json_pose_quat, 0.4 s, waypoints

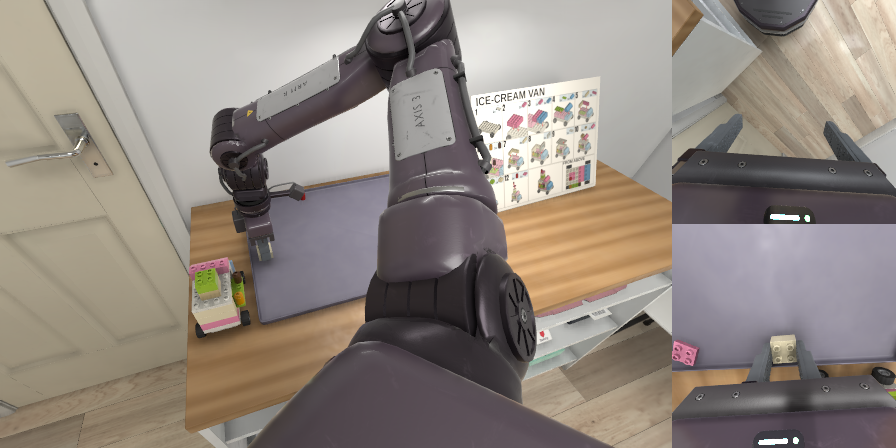R 446 -417 30, 0 0 -100, -73 69 0, 30. L 504 89 140, 0 0 -100, 0 100 0, 110. Base. Head -63 43. Camera 94 -76 545, 33 -65 -69, -89 -45 0
{"right": {"position": [0.446, -0.417, 0.030], "rotation": [0.001, 0.396, -0.918, 0.000], "gripper": 0.030}, "left": {"position": [0.504, 0.089, 0.140], "rotation": [0.001, 0.000, -1.000, -0.001], "gripper": 0.110}, "base": [0.000, 0.000, 0.000], "head": [-1.098, 0.752]}

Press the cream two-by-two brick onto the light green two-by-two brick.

{"right": {"position": [0.443, -0.380, 0.122], "rotation": [-0.002, 0.389, -0.921, 0.000], "gripper": 0.000}, "left": {"rotation": [0.002, 0.000, -1.000, -0.001]}}
